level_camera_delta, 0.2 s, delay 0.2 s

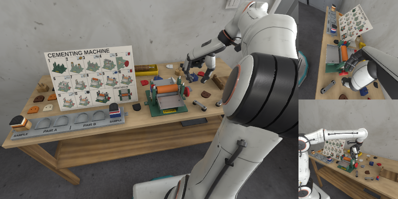R 230 414 541, 11 99 -4, -92 12 38, 34, tips 21 39 177, 34 94 178, 9 94 178, -14 57 94, -30 56 84. Base. Head -10 46. Camera 588, 0 72 70, 100 0 0

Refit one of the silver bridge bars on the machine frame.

R598527498504530506499t500500500i500501500m500500500r500500500l500500500 B500500500 E501500
